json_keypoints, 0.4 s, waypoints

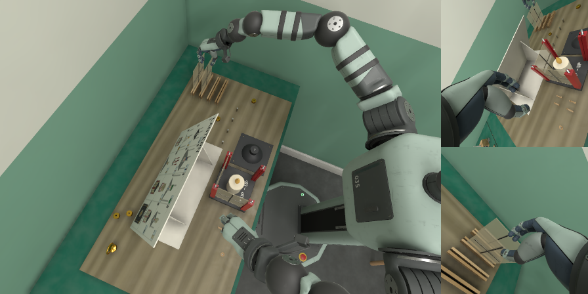R 629 -490 181, 1 0 -100, 97 -25 1, 28, tips 13 19 104, 20 60 106, 5 59 105, -8 34 55. L 455 139 290, 1 0 -100, -78 63 0, 39, tips 13 -14 104, 20 -66 105, 6 -66 105, -8 -34 55. Base. Camera 540 168 880, -2 -39 -92, -99 -14 8
{"right": {"points": [627.2, -489.2, 301.3, 605.6, -483.7, 181.0, 652.1, -495.4, 181.7], "thumb": [13.0, 19.0, 104.3], "index": [20.2, 59.8, 105.6], "middle": [5.4, 59.5, 105.0], "ring": [-8.2, 34.1, 55.0]}, "left": {"points": [454.3, 138.8, 410.1, 432.0, 157.8, 290.0, 477.9, 120.4, 290.2], "thumb": [12.7, -13.8, 104.3], "index": [20.1, -65.6, 105.3], "middle": [5.6, -65.6, 105.4], "ring": [-8.4, -33.7, 55.4]}, "base": [0.0, 0.0, 0.000]}

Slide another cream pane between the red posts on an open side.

{"right": {"points": [626.4, -489.6, 279.6, 609.6, -485.4, 159.3, 646.5, -494.7, 159.8], "thumb": [13.0, 24.0, 104.3], "index": [20.2, 53.5, 105.1], "middle": [5.4, 54.5, 105.0], "ring": [-8.2, 34.1, 55.1]}, "left": {"points": [454.2, 138.8, 410.2, 431.8, 157.8, 290.1, 477.9, 120.2, 290.3], "thumb": [12.5, -14.0, 104.2], "index": [20.6, -65.6, 104.8], "middle": [5.7, -65.7, 105.4], "ring": [-8.4, -34.0, 55.2]}, "base": [0.0, 0.1, 0.000]}
